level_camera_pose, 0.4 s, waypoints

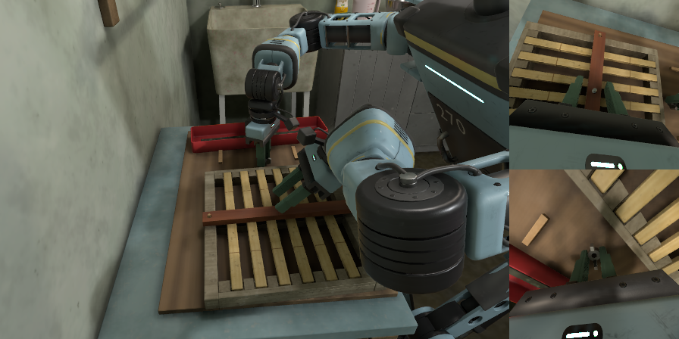R 17 512 783, 1 100 0, -42 1 -91, 20. L 47 447 543, -71 71 -4, -6 0 100, 41. Base. Camera 539, -1 57 82, 100 1 0
R504628446501600500458501409020 L512612386429571496494500600041 B500500500

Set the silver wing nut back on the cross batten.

R504628446501600500458501409000 L512611386429571497495500600041
